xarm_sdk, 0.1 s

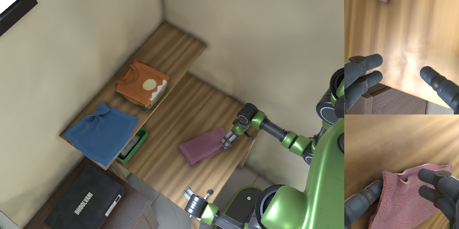R 385 -145 839, 17 65 -74, 19 72 67, 40, tips 0 -29 146, 12 28 147, -12 28 147. L 376 179 882, 54 -30 -79, -83 0 -56, 46, tips 0 32 145, 12 -31 146, -12 -31 146. Base. Camera 183 499 2493, 28 -34 -90, -81 -58 -4
right.set_servo_cartesian([385.3, -145.4, 838.8, 137.9, 0.0, 165.2])
right.set_gripper_position(271)
right.move_thumb(0.0, -29.1, 145.7)
right.move_index(11.5, 28.1, 146.8)
right.move_middle(-11.5, 28.3, 146.7)
left.set_servo_cartesian([375.9, 179.2, 881.9, -144.6, -14.7, -99.9])
left.set_gripper_position(307)
left.move_thumb(0.0, 31.7, 145.3)
left.move_index(11.5, -31.1, 146.2)
left.move_middle(-11.5, -30.9, 146.3)
base.move(0.0, 0.0, 0.0)

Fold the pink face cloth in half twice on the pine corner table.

right.set_servo_cartesian([382.5, -154.0, 840.3, 138.6, -0.2, 163.7])
right.move_thumb(0.0, -29.0, 145.7)
right.move_index(11.5, 27.9, 146.8)
right.move_middle(-11.5, 28.9, 146.4)
left.set_servo_cartesian([376.2, 179.2, 881.8, -144.6, -14.7, -99.9])
left.set_gripper_position(305)
left.move_thumb(0.0, 31.4, 145.3)
left.move_index(11.5, -30.9, 146.2)
